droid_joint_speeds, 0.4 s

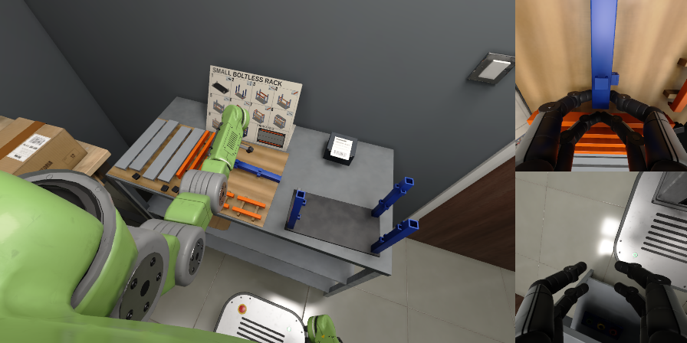R joints -20 -11 -7 51 151 45 95, 158 -220 517, -1 -21 -98, -31 93 -19, 40, tips 18 -28 147, 18 28 147, -18 28 147, -18 -28 147. L joints 10 25 32 33 133 106 138, 610 346 876, 0 23 -97, -100 0 0, 18, tips 18 16 146, 18 -18 146, -18 -5 146, -18 5 146. Torso joints 788. Base. Head 20 55. Camera 101 25 1624, 54 20 -82, 34 -94 0

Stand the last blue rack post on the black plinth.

[0.00, 0.00, 0.00, 0.00, 0.00, 0.00, 0.00, 0.68, 0.000, 0.000, 0.000, 0.000, 0.000, 0.000, 0.000, 0.000, 0.000, 0.000, 0.000, 0.000, 0.01, -0.15, 0.46, 0.08, -0.12, 0.59, -0.39, 0.99, 0.000, 0.000, 0.000, 0.000, 0.000, 0.000, 0.000, 0.000, 0.000, 0.000, 0.000, 0.000, 0.000, 0.000, 0.000, 0.000, 0.00, 0.00]
